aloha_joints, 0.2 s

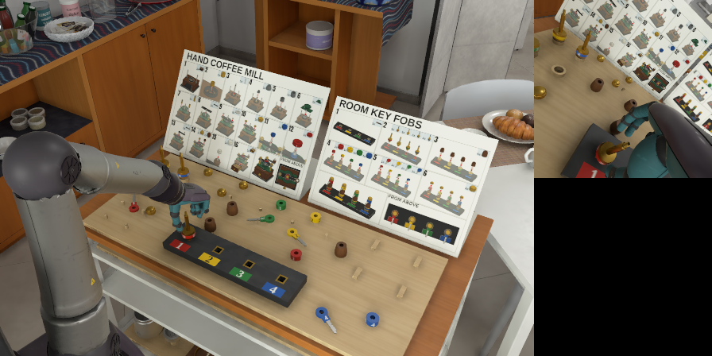R joints -41 9 -12 121 -27 17 42, 446 202 914, -2 1 -100, 98 20 -2, 49, tips 15 14 124, 24 78 125, 6 78 125, -10 41 60, -22 40 55. Torso joints 584. Base. Camera -104 -610 1783, 56 55 -61, 69 -72 -1
[-0.714, 0.156, -0.210, 2.108, -0.475, 0.303, 0.732, 0.51, 0.015, 0.014, 0.124, 0.024, 0.078, 0.125, 0.006, 0.078, 0.125, -0.010, 0.041, 0.060, -0.022, 0.040, 0.055, 0.584, 0.000, 0.000, 0.000]

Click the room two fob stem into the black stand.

[-0.689, 0.096, -0.163, 2.035, -0.390, 0.434, 0.638, 0.50, 0.015, 0.015, 0.124, 0.024, 0.078, 0.125, 0.006, 0.078, 0.125, -0.010, 0.040, 0.065, -0.021, 0.039, 0.059, 0.584, 0.000, 0.000, 0.000]
